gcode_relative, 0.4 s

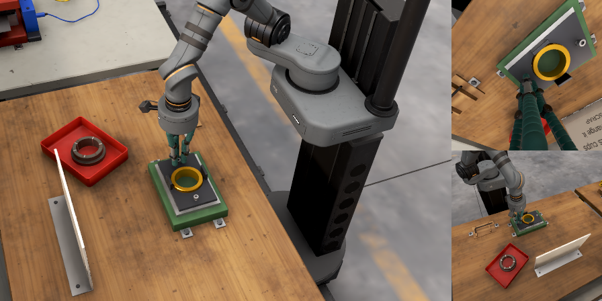R 480 65 69, 0 0 -100, -5 100 0, 12. Base. Camera 820 1041 1209, -30 -61 -73, -92 38 6

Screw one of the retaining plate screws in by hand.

G91 G1 X-0.1 Y0.5 Z-0.2 A0.1 B0.0 C-29.2 S6.5
